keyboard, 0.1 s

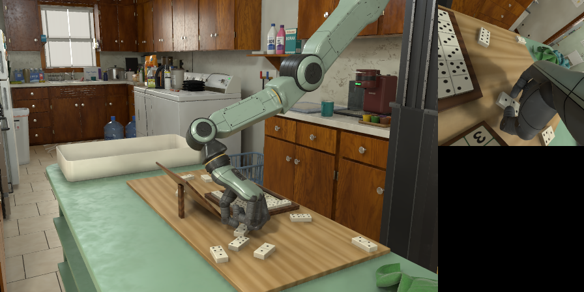R 58 425 921, -7 99 -13, 90 1 -43, 10, tips 22 35 129, 24 75 131, 8 52 90, -13 48 79. Camera 446, 0 22 98, 100 0 0

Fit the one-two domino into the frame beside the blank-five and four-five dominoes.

> x2 thumb 0 2 -1 index 0 -2 0 middle 0 -1 -2 ring 0 0 -3
